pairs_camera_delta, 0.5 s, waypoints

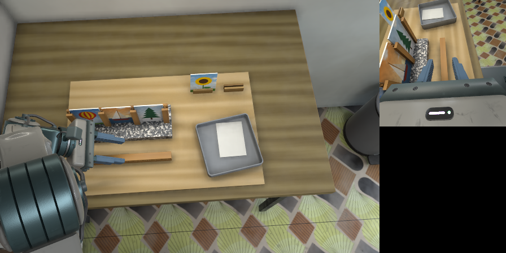R -175 60 842, 79 17 59, 7 93 -37, 42. Base. Camera 893, 0 -37 -93

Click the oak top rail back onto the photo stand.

position x=+1 y=+23 z=+57 rotation rx=+0.0 ry=-0.1 rz=+0.1 | base forward=+0 left=+0 turn_left=+0.0
